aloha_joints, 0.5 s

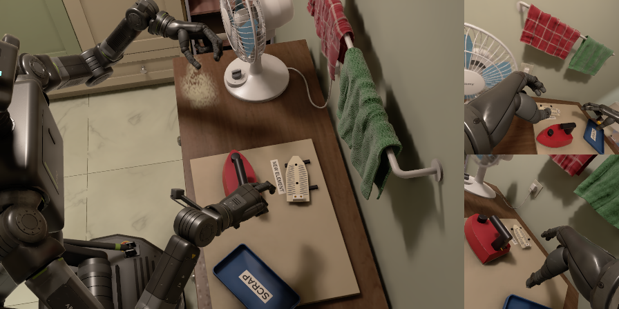R joints 45 50 -37 117 50 -56 20, 523 -165 162, 33 19 -92, 79 47 38, 96, tips 15 -12 123, 24 105 124, 6 106 125, -10 40 66, -22 39 60. L joints 30 41 4 120 73 -64 53, 485 205 309, 22 -87 -44, -97 -13 -23, 37, tips 15 -21 125, 24 -72 125, 6 -73 125, -10 -40 66, -22 -39 60. Torso joints 286. Camera 422 -836 1343, 6 58 -82, 98 -19 -6
[0.515, 0.712, 0.078, 2.094, 1.275, -1.114, 0.927, 0.39, 0.015, -0.021, 0.125, 0.024, -0.072, 0.125, 0.006, -0.073, 0.125, -0.010, -0.040, 0.066, -0.022, -0.039, 0.060, 0.783, 0.866, -0.648, 2.038, 0.867, -0.983, 0.348, 1.00, 0.015, -0.012, 0.123, 0.024, 0.105, 0.124, 0.006, 0.106, 0.125, -0.010, 0.040, 0.066, -0.022, 0.039, 0.060, 0.286]

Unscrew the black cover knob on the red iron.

[0.758, 0.698, -0.279, 1.994, 1.205, -1.243, 0.644, 0.39, 0.015, -0.020, 0.125, 0.023, -0.073, 0.125, 0.006, -0.073, 0.125, -0.010, -0.040, 0.066, -0.021, -0.039, 0.060, 0.783, 0.866, -0.648, 2.038, 0.867, -0.983, 0.347, 1.00, 0.015, -0.012, 0.123, 0.023, 0.106, 0.124, 0.006, 0.106, 0.125, -0.010, 0.040, 0.067, -0.021, 0.039, 0.059, 0.286]
